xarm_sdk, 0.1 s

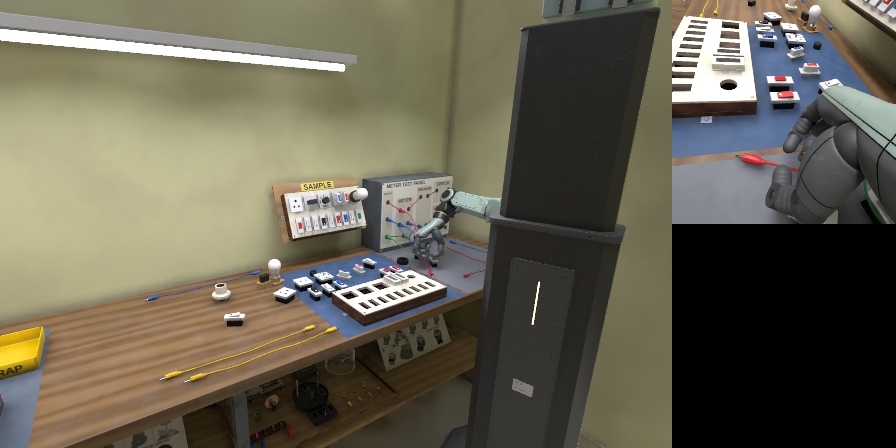R 177 437 47, -24 -32 -92, -69 72 -7, 8, tips 22 37 128, 23 76 131, 8 52 90, -13 49 80. Base. Camera -1071 -144 551, 74 62 -26, 65 -76 0
arm.set_servo_cartesian([177.3, 436.6, 47.4, -175.4, -23.0, -138.2])
arm.set_gripper_position(63)
arm.move_thumb(22.2, 36.6, 128.3)
arm.move_index(23.4, 76.2, 130.9)
arm.move_middle(8.0, 52.1, 89.7)
arm.move_ring(-13.4, 48.6, 79.8)
base.move(0.0, 0.0, 0.0)

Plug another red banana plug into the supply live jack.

arm.set_servo_cartesian([155.1, 424.9, 30.3, -180.0, -24.2, -131.5])
arm.set_gripper_position(66)
arm.move_thumb(21.8, 35.8, 128.2)
arm.move_index(23.5, 76.8, 130.4)
arm.move_middle(7.9, 52.4, 89.4)
arm.move_ring(-13.4, 48.6, 79.9)
base.move(0.1, 0.0, 0.0)
